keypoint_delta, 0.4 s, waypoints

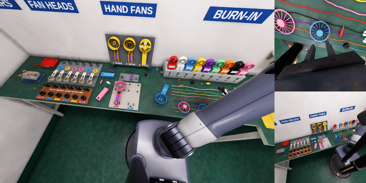R 519 660 237, -1 100 0, 91 1 40, 37. Base. Camera 743, 0 87 50, 100 0 0

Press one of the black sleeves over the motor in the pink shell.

R618514480499500524509499473 B500500500
